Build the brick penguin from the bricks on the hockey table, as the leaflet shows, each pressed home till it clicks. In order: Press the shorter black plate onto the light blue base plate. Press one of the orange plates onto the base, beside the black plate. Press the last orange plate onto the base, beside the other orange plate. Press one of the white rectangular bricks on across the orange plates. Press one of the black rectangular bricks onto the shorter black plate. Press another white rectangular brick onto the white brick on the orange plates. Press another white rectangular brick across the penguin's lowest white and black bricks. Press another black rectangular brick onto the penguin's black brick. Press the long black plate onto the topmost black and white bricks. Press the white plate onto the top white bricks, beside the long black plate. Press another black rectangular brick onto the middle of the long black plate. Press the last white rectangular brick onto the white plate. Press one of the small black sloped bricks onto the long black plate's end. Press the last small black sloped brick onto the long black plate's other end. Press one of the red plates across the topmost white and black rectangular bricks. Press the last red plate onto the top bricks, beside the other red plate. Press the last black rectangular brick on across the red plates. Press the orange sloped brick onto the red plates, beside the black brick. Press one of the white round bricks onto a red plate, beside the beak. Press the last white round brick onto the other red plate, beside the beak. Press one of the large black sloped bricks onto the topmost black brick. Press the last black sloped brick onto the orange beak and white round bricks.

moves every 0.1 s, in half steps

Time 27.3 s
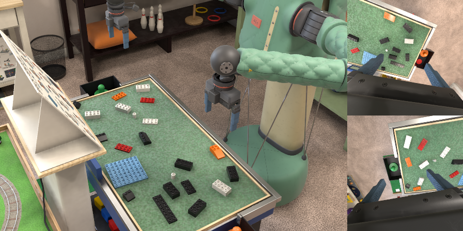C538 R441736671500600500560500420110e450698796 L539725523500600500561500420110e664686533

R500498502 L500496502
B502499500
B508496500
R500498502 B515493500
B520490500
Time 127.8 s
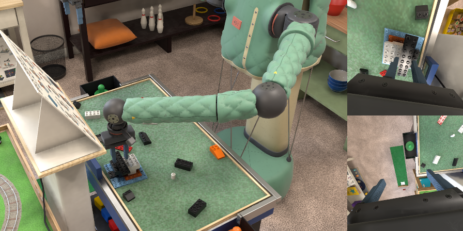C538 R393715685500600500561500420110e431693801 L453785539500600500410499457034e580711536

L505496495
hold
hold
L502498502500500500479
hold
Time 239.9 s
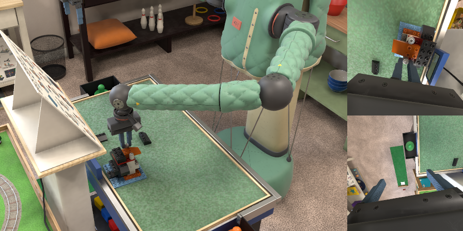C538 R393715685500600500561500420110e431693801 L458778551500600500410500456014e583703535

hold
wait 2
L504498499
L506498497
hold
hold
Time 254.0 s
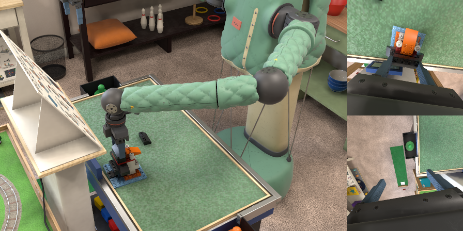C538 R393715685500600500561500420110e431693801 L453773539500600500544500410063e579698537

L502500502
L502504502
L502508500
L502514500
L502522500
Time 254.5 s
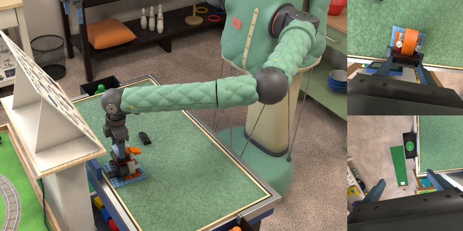C538 R393715685500600500561500420110e431693801 L452774539500600500544500410063e579699537

L504528499
L504528499
L504524499
hold
hold
L504530499
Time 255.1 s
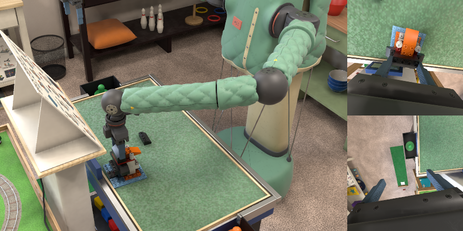C538 R393715685500600500561500420110e431693800 L452775539500600500544500410063e578700537

L504534499
hold
hold
hold
L504518499
L504502501500500500510
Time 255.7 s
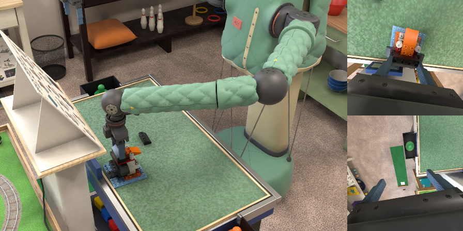C538 R393716684500600500561500420110e431693800 L452775539500600500544500410063e578700537

L504500501
hold
hold
L504492501
L504486501e481500508
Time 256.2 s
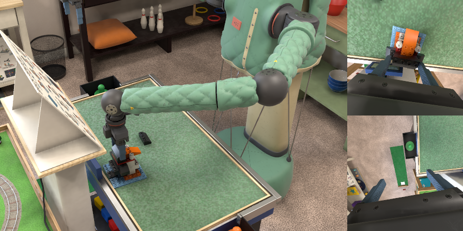C538 R393715685500600500560500420110e431693801 L452775539500600500544500410073e579700537

L504480499e481498508
L504464499e485494507
L505452503500500500505e485490507
L506450513e487488506
L512460522e491488506
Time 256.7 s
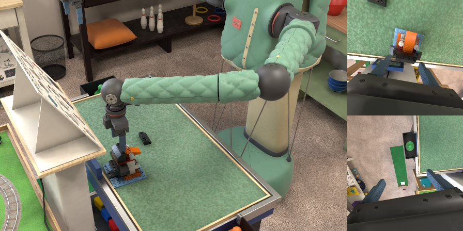C538 R393715685500600500561500420110e431693801 L453765540500600500544500410074e580694537

L516482532
L520500543
L524518554500502500500
L528530566
L532538573e498518498
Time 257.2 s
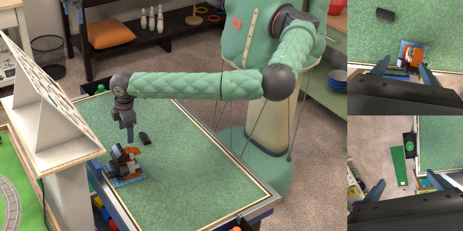C538 R393715685500600500561500420110e431693801 L459768555500600499543499410078e584694536

L535538577e498516498
L535540581e494520499
L535542581502502500500e488520502
L532548575
L529552570
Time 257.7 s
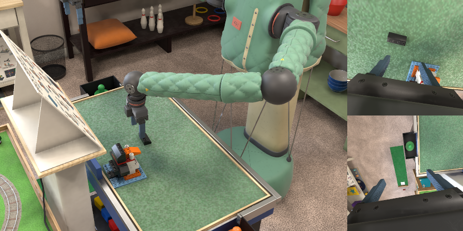C538 R393716685500600500561500420110e431693801 L467779575500600500542500409078e585697535

L525550560
L523548549
L519546537500502500500e479526506
L513540526e481522506
L509522515e485516505
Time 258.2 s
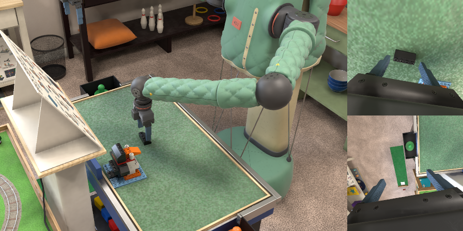C538 R393715685500600500561500420110e431693801 L472794587500600500541500409078e582702535

L505508505
hold
hold
L502508498
L499522496
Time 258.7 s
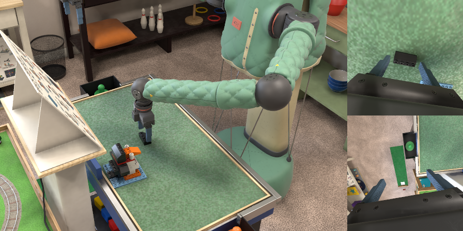C538 R393715685500600500561500420110e431693801 L472796587500600500541500409078e582703535

L502526498
L502522500
L502510500
hold
hold
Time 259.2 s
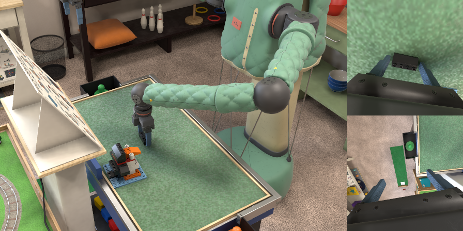C538 R393715685500600500561500420110e431693801 L472800587500600500541500409078e581706536

L504498501500500502460
L502498502500500502460
L502498500500500500460
L502498500500500500460
L502498500500500500490
L502498500500500500490
L502498500500500500490
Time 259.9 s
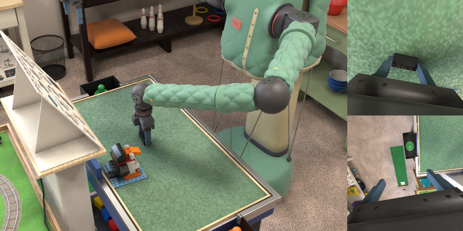C538 R393715685500600500561500420110e431693801 L472800587500600500541500409063e581707535

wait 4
L501492496
L500486490
L499476482
L495466474
L493454463e502484500
